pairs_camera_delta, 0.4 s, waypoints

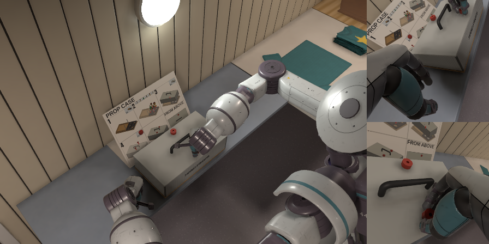R 53 126 1579, -1 64 76, 3 -76 64, 21, tips 22 37 153, 30 78 155, 5 80 154. L -182 306 1382, -1 63 77, -3 77 -63, 34, tips 21 -31 154, 30 -85 155, 6 -86 155. Base. Camera 2230, 0 -64 -77

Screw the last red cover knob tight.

R: position x=+2 y=+1 z=-1 rotation rx=+0.2 ry=-17.0 rz=-20.1 grip=+4 thumb thumb_x=-1 thumb_y=-3 thumb_z=+0 index index_x=+0 index_y=+3 index_z=+0 middle middle_x=+0 middle_y=+3 middle_z=+0 | L: position x=+0 y=+0 z=+0 grip=-1 thumb thumb_x=+0 thumb_y=+0 thumb_z=+0 middle middle_x=+0 middle_y=+1 middle_z=+0 | base forward=+0 left=+0 turn_left=+0.0
